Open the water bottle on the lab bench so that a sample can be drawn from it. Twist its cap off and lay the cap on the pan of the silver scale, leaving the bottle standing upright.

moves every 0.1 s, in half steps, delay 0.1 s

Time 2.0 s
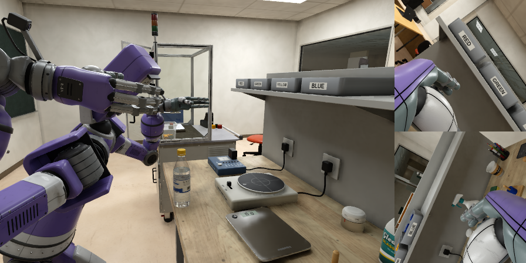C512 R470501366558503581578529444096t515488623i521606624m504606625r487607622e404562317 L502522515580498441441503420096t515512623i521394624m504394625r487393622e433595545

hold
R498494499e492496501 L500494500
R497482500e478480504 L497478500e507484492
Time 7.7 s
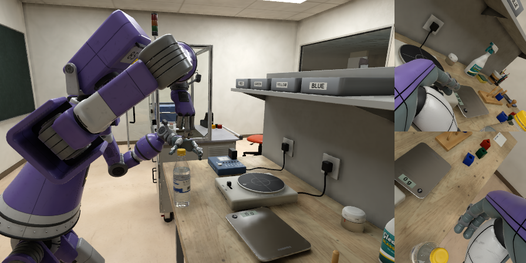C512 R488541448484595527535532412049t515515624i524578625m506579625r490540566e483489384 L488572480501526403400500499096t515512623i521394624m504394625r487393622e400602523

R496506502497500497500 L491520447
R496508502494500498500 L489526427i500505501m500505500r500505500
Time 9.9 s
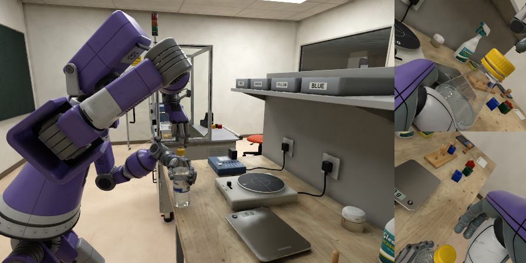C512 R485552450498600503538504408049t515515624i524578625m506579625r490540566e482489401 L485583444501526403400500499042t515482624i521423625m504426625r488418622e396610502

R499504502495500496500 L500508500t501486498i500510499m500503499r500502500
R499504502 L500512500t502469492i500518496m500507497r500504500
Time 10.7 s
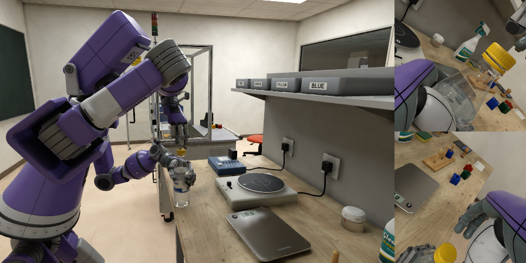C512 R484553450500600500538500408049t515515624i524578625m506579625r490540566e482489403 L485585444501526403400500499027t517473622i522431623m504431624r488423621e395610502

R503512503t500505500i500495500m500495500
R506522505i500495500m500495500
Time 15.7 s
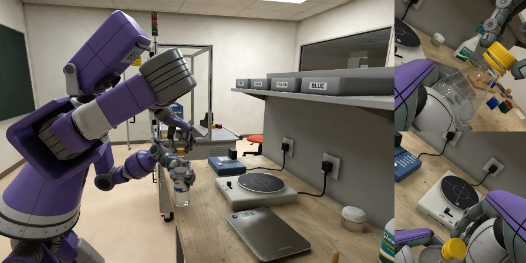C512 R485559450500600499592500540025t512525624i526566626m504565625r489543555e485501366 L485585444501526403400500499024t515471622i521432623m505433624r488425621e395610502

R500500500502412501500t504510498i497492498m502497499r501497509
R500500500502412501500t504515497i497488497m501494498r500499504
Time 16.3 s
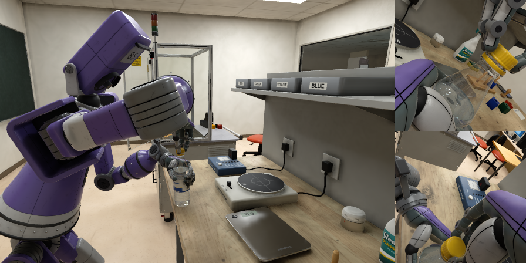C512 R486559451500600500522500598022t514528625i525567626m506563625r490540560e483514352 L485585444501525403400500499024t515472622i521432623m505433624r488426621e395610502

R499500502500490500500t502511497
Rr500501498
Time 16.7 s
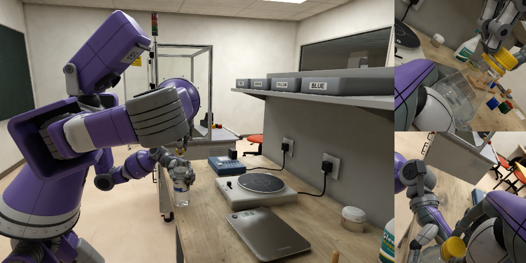C512 R486559451500600500513500599023t514527624i524567626m506564625r490542557e483514352 L485584444501525403400500499024t515472622i521432623m505433624r488426621e395610502

R500500500500498500500t500501500i500499500m500499500r500499501
R500500500500500500500t500499500i500501500m500501500
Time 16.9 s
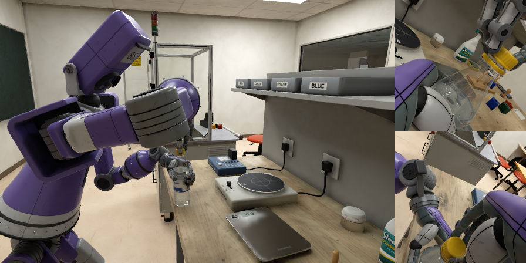C512 R486559451500600500513500599024t514527625i524567626m506564625r490542556e483514352 L485585444501525403400500499024t515472622i521432623m505433624r488426621e395610502

R500500500500506500500t500499500i500502500m500502500 Lt499472491
R500500500500522500500t500498500i500502500m500503500
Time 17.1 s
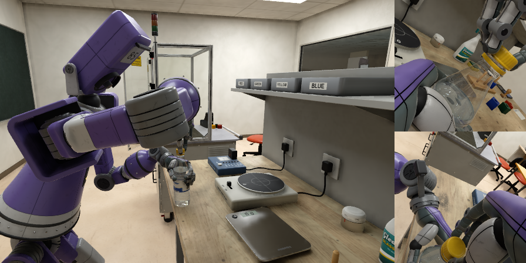C512 R486559451500600501513500599026t514526625i524569627m506565625r490541558e483514352 L485585444501525403400500499024t515472622i521432623m505433624r488426621e395610502

R500500500500546500500t500497500i500503500m500503500
R499500502497568500500t501493499i499507499m500508499r500500503
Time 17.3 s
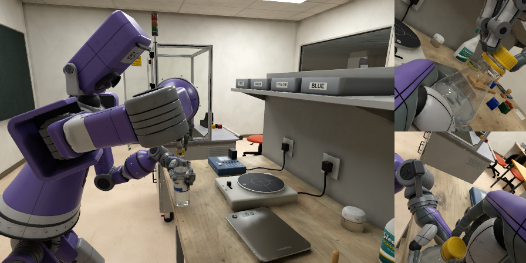C512 R486559451500600501524500597029t513525625i524570627m506567626r490541558e482512352 L485585444501525403400500499024t515472622i520432623m505433624r488426621e395610502

R499500502497586500500t501495500i499505499m501508499r500499505e504450535
R502500501500596500500i499502499r500499506
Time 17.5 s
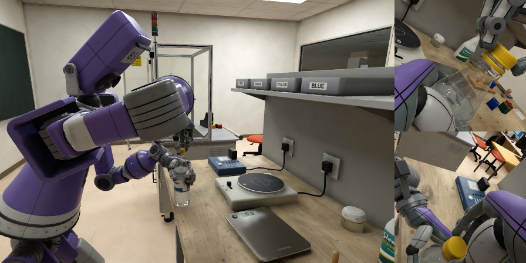C512 R485559451500600499550501587036t514521624i524574626m506571625r490541559e483508356 L485585444501525403400500499024t515472622i520432623m505433624r488426621e395610502

R502500501501602498500m500501500r500499505e510438580
R502500501500608500500i500499500m500499501r500500503
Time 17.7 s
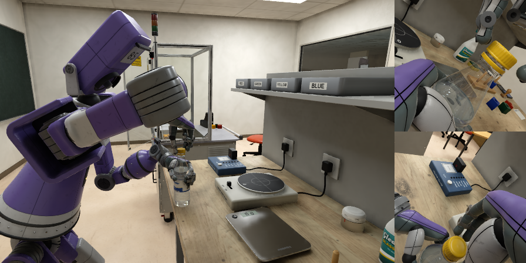C512 R485559451499600500577501564040t514520624i523575625m506575625r490540563e484502363 L485585444501525403400500499024t515472622i520432623m505433624r488426621e395610502

R502498501498608499500t501500500r500500502
R502500501498610499500e498448621
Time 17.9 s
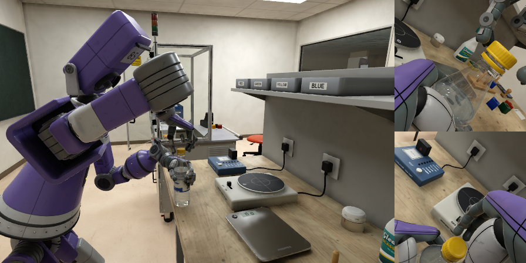C512 R485559451499600501596501529040t514520625i523574625m506574625r490540565e485496375 L485585444501525403400500499024t515472622i520432623m505434624r488426621e395610502

R500500500498610499500
R500500500497608500500
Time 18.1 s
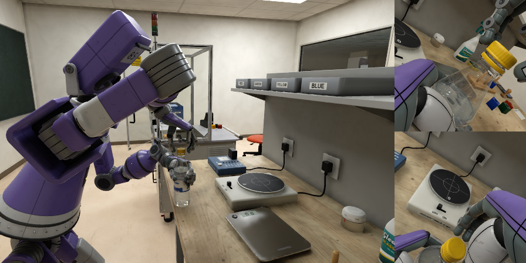C512 R486559451500600501600500490040t515520625i523574626m506574626r490540566e484491386 L485585444501525403400500499024t515472622i520432623m505434624r488426621e395610502

R500500500497610500500e490486590
R499500502499602502500
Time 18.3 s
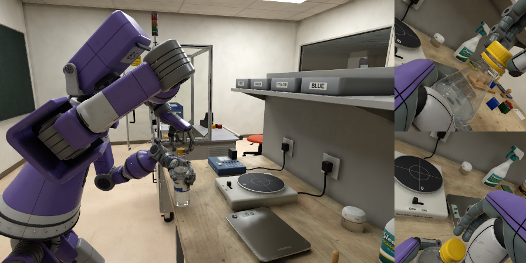C512 R486559451500600501587500451040t515520625i523574626m506574626r490540566e483490396 L485585444501525403400500499024t515472622i520432623m505434624r488426621e395610502

R499500502499590502500
R502500501498568499500
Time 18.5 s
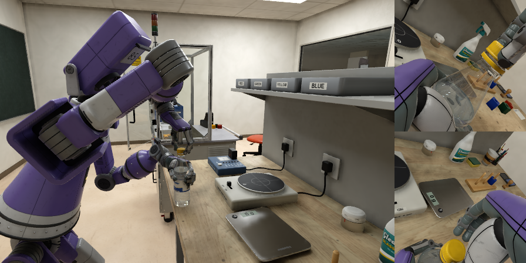C512 R485558451500600501564501423040t515520625i523574626m506574626r490540566e483490402 L485585444501525403400500499024t515472622i520432623m505434624r488426621e396610502

R503500500498536499500 Lt500472491i500516497r499507498
R500500500
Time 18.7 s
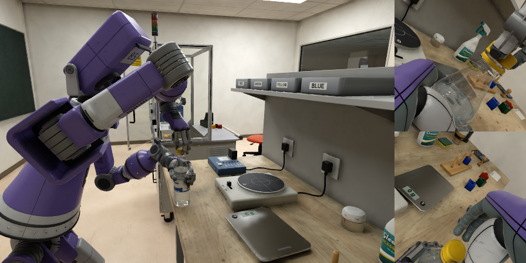C512 R486558451501600500546500411040t515520625i523574626m506574626r490540566e483491404 L485585444501525403400500499024t515472622i520432623m505434624r488426621e396610502

hold
hold
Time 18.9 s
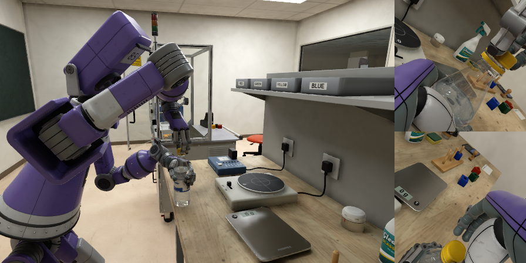C512 R485558451500600500544500410040t515520625i523574626m506574626r490540566e483491404 L485585444501525403400500499025t515472622i521431624m505434624r488426621e396610502

R502502501500508500500t500504500i500496500m500496500
R502502501500514500500t500510500i500490500m500490500
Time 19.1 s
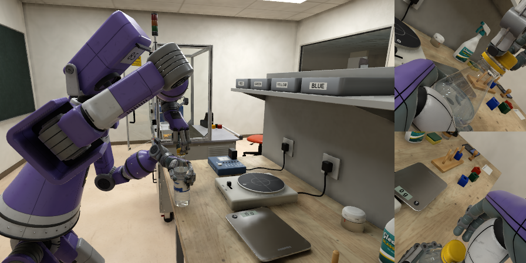C512 R485558451500600500544500410039t515520625i523574626m506574626r490540566e483491404 L485585444501525403400500499025t515472622i521431624m505434624r488426621e396610502

R500500500500510500500t500505499i500497499m500497499
R500500500t501517496i499493498m500493497r500501498
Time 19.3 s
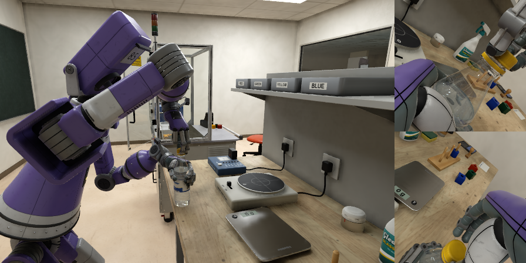C512 R486559451500600500539500408029t515524625i524568626m506568626r490540566e483491405 L485585444501525403400500499025t515472622i521431624m505434624r488426621e396610502

R500500500500498500500t503530489i499489496m499489495r500500497
R503500500500488500500t504536485i498485495m499486494r500500497
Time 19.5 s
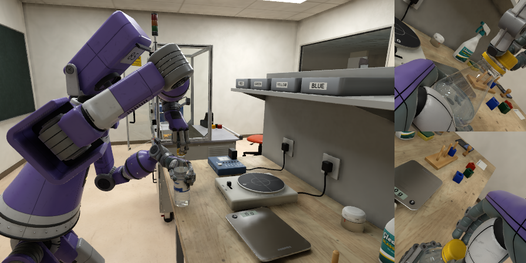C512 R485559451500600500539500408026t515526624i523567624m506567624r490541565e483491405 L485585444501525403400500499025t516472622i521431624m505434624r488426621e396610502

R503498500500464500500t505536484i498483495m499485494r500500497e498490485
R501498498500436500500r500500497
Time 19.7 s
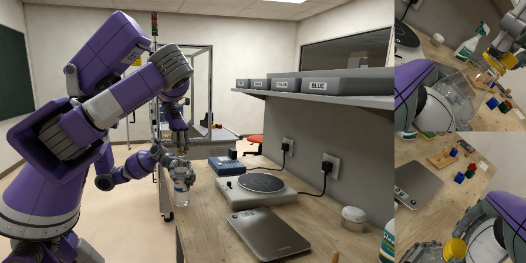C512 R485559451500600500545500411023t515528623i523566624m505566624r490540563e483490404 L485585444500525403400500499025t516472622i521431624m505434624r488426621e396610502

R501496498500412500500i498483494
R501496498500398500500t503534484r500501497e505500433
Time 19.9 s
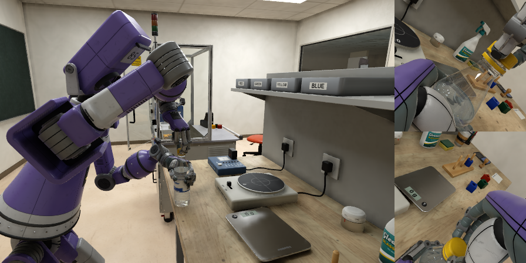C512 R485559451500600500566500425023t517529624i523567625m505565624r490540561e483490399 L485585444500525403400500499025t516472622i521431624m505434624r488426621e396610502

R503496500500390500500t502534485 Li500518496
R501494498500390500500t501533485i498484494m501487494r500501497
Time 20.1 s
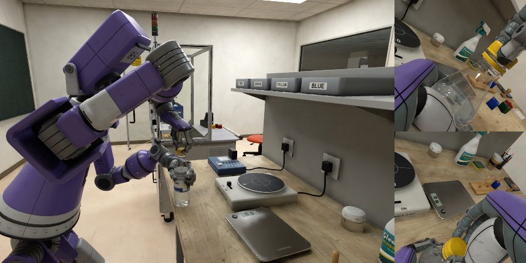C512 R485559451500600500590500457023t517529624i523567625m505565624r490541559e484491391 L485585444500525403400500499025t516472622i521431624m505434624r488426621e396610502

R501494498502390501500e505530388
R503494500503390500500t500532486i498484495m500488495r500501498
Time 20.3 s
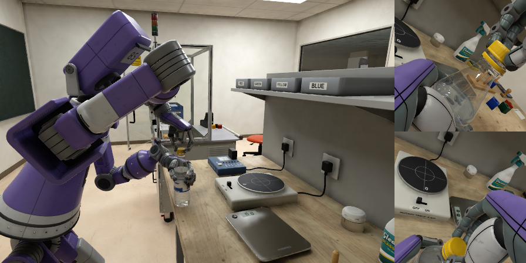C512 R485559451500600499600500495023t517528624i523567624m506565624r490541558e485494380 L485585444500525403400500499025t516472622i522431624m505434624r488426621e396610502

R502494501503388500500
R500492500501390498500e488560389
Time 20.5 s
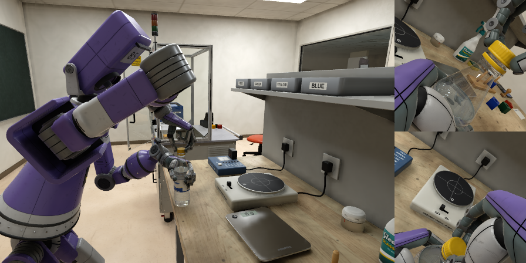C512 R485559451499600500594501534023t517528624i523567624m506566624r490542557e485500368 L485585444501525403400500499025t516472622i522431624m505434624r488426621e395610502

R500492500501390498500e482556402
R503492500503398500500e484552430
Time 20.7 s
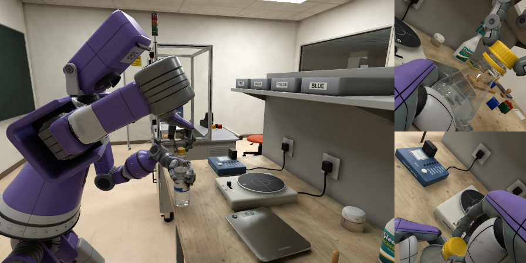C512 R485558451500600499573501568023t516529624i523567625m505566624r490542556e483506358 L485585444501525403400500499025t516472622i522432624m505434624r488426621e395610502

R504492501503406500500e493548457
R504492501503418500500e500538479
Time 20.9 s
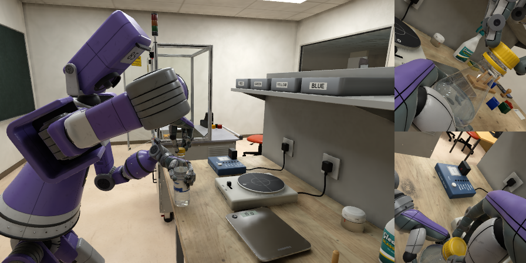C512 R485558450500600499544501590023t516529624i523567625m505566624r490542556e483511353 L485585444501525403400500499025t516472622i522432624m505434624r488426621e396610502

R503492503503448500500
R500492503503478500500t500531487r500501499
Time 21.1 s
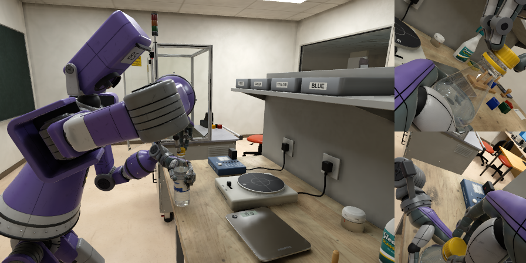C512 R486558450500600499518501598023t516529624i523567625m505566624r490542556e483514352 L485585444501525403400500499024t516472622i522432624m505434624r488426621e395610502

hold
hold
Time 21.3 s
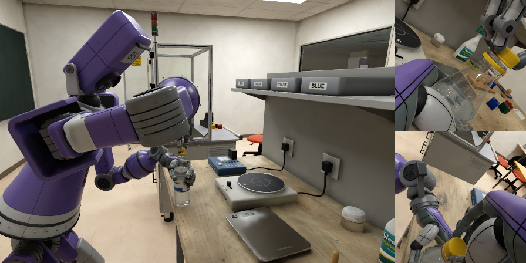C512 R485558451500600500513500599023t515529624i523567625m505566624r490543556e483514352 L485585444501525403400500499024t516472622i522432624m505434624r488426621e395610502

R500500500
hold
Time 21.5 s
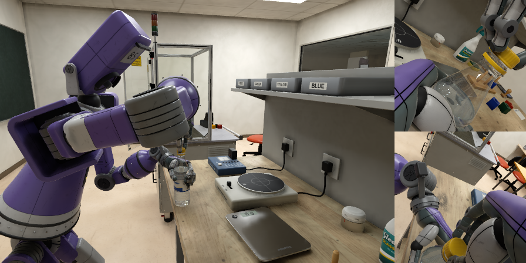C512 R485558451500600500514500599023t515529624i523567625m505566624r490543556e483514352 L485585444501525403400500499024t516472622i522432624m505434624r488426621e395610502

hold
hold
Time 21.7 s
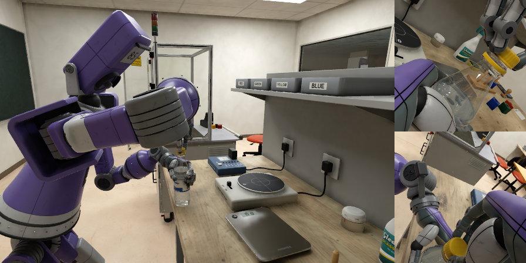C512 R485558451500600501514499599023t515529623i523567625m505566624r490543556e483514352 L485585444501525403400500499024t516472622i522432624m505434624r488426621e395610502

R500500500
hold
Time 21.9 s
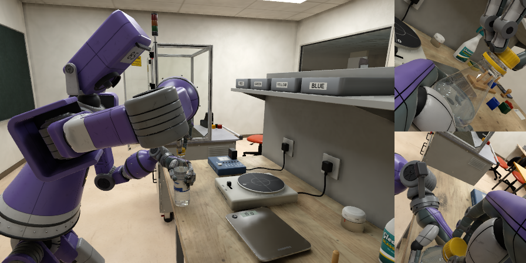C512 R485558451500600501514499599023t515529623i523567625m505566624r490543556e483514352 L485585444501525403400500499024t516472622i522432624m505434624r488426621e395610502

hold
hold
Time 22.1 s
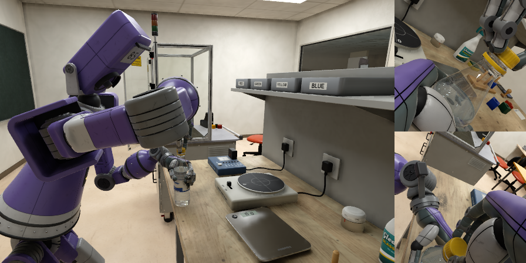C512 R485558451500600501514499599023t514529623i523567625m505566624r490543556e483514352 L485585444501525403400500499024t516472622i522432624m505434624r488426621e395610502

hold
R500500500500500500500
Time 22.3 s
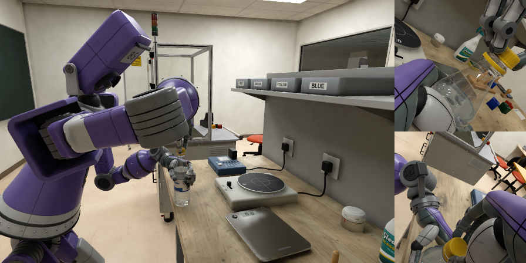C512 R485558451500600501514499599023t514529623i523567625m505566624r490543556e483514352 L485585444501525403400500499024t516472622i522432624m505434624r488426621e395610502

hold
hold
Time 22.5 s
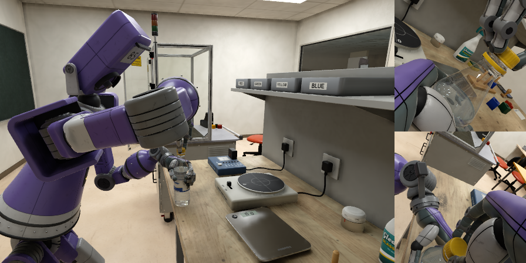C512 R485558451501600501514499599023t514529623i523567625m505566624r490543556e483515352 L485585444501525403400500499024t516472622i522432624m505434624r488426621e395610502

hold
R503496500499498502500t501520493i499489497m501491496
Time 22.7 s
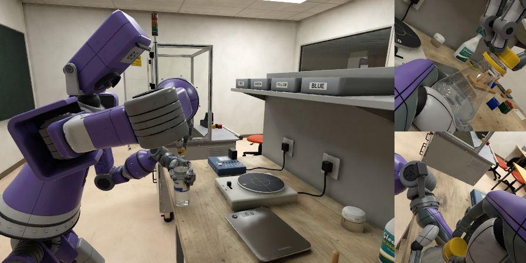C512 R485558451501600501514499599023t514529623i523567625m505566624r490543556e483515352 L485585444501525403400500499024t516472622i522432624m505434624r488426621e395610502

R503492500t500505499i500497499m500498499
R504492501497502500500t500499500i500501500m500501500
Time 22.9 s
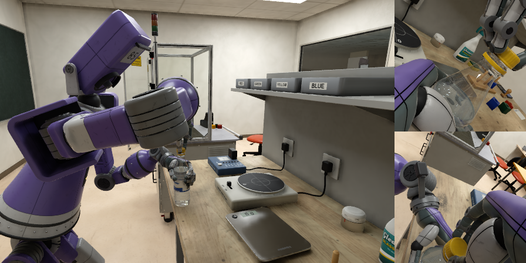C512 R485558451500600501513499599024t514528624i524567625m506567624r490543556e483515352 L485585444501525403400500499024t516472622i522432624m505434624r488426621e395610502

R502494501498512499500t500499500i499502500m499501500
R502498501500536500500t500499500i499502500m500502500
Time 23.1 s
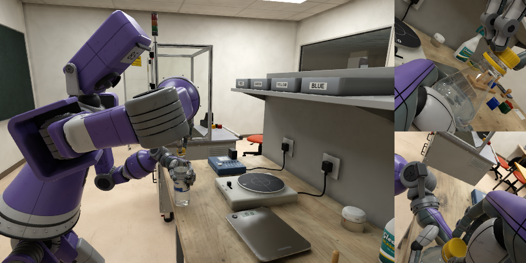C512 R486558451500600500515500599027t514526624i524568625m505568624r490543556e483514352 L485585444501525403400500499024t516472622i522432624m505434624r488426621e395610502

R500502500500560500500t500499500i500502500m500502500
R499502502499580502500t500493500i500506500m500506500r500499502
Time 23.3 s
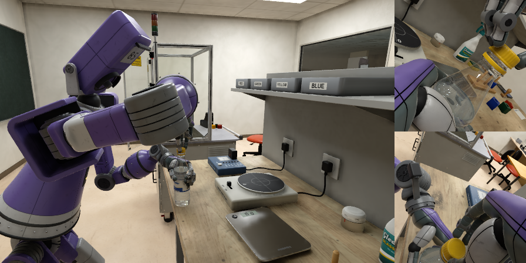C512 R486558451500600500531500595029t514526624i523570625m505569624r490543556e482511353 L485585444501525403400500499024t516472622i522432624m505434624r488426621e395610502

R499502502500594500500t501492500m501504501r500499505e505444549
R502502501500600500500t501495500i500503500r500499506
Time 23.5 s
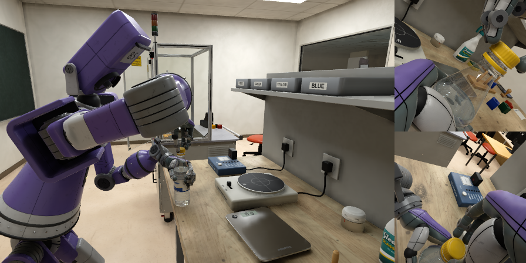C512 R485558451499600500559501581035t514522624i523573625m505572624r490543557e483506358 L485585444501525403400500499024t516472622i522432624m505434624r488426621e395610502

R502502501500602500500i500499500r500499505
R502502501498600499500m500501500r500499505e507440604 Li498517496m500509496r501507498
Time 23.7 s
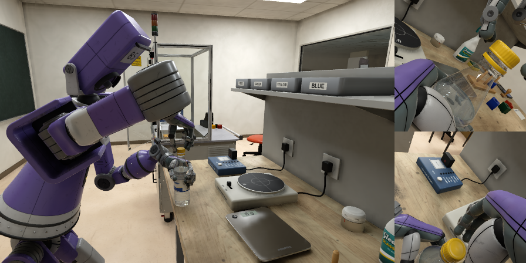C512 R486558451499600501584500554040t515519624i523575625m506573625r490542561e484500366 L485585444501525403400500499024t516472622i522432624m505434624r488426621e395610502

R502502501498600499500r500498504
R500502500498588499500r500499503
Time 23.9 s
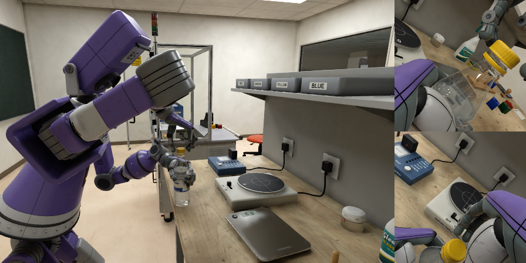C512 R486558451500600501598500520040t515519624i523573625m506574625r490541564e485494377 L485585444501525403400500499024t516472622i521432624m505434624r488426620e395610502

R500502500497574500500
R500500500497544500500r500500501
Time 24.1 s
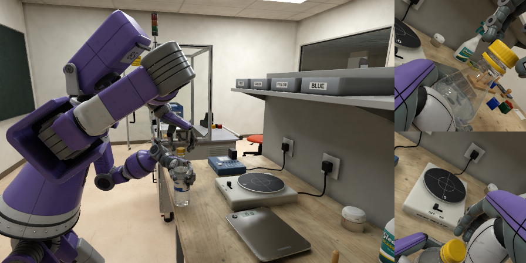C512 R486558451500600501599500489040t515519624i523573625m506574625r490540565e485492386 L485585444501525403400500499024t516472622i521431624m505434624r488426620e395610502

hold
hold
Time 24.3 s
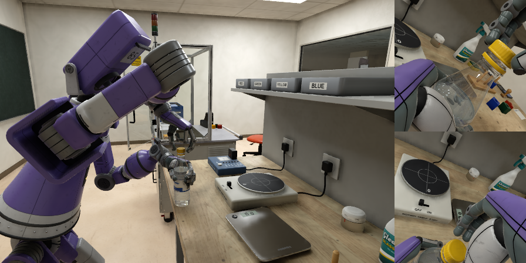C512 R486558451500600500597500476040t515519624i523573625m506574625r490540566e484491388 L485585444501525403400500499024t516472622i521431624m505434624r488426620e395610502

R501502498500506500500t500502500i500498500m500497500
R500502500500512500500t500508500i500493500m500492500
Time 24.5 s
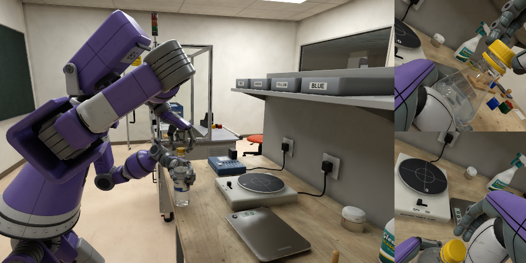C512 R486558451500600500597500476040t515519624i523573625m506574625r490540566e484491389 L485585444501525403400500499024t516472622i521431624m505434624r488426620e395610502

R500502500500510500500t500511500i500489500m500489500
Rt500503500i501500500m500499500
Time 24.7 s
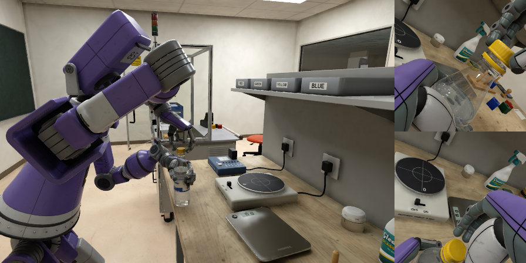C512 R486558451500600500596500471031t515523624i523569625m506569625r490540566e484491390 L485585444501525403400500499024t516472622i521431624m505434624r488426620e395610502

R501500498500498500500t501514497i500496499m500496498r500500498
R502500501499488502500t503529490i498489496m500490495r500500497
